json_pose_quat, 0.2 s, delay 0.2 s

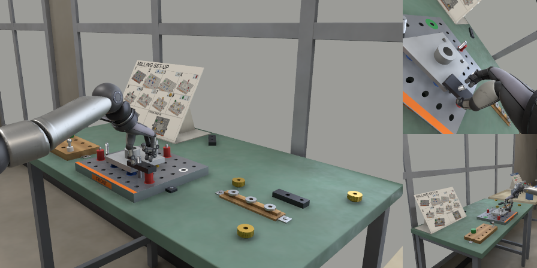R 370 -432 81, -1 1 -100, 97 -25 -1, 35, tips 13 15 104, 20 63 106, 5 64 106, -8 33 55. Base. Camera -353 -1037 421, 83 48 -28, 50 -86 0
{"arm": {"position": [0.370, -0.432, 0.081], "rotation": [0.005, -0.789, -0.614, 0.000], "gripper": 0.035, "thumb": [0.013, 0.015, 0.104], "index": [0.020, 0.063, 0.106], "middle": [0.005, 0.064, 0.106], "ring": [-0.008, 0.033, 0.055]}, "base": [0.000, 0.000, 0.000]}

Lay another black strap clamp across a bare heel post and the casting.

{"arm": {"position": [0.370, -0.432, 0.160], "rotation": [0.000, -0.789, -0.614, 0.000], "thumb": [0.013, 0.015, 0.105], "middle": [0.005, 0.063, 0.106]}}
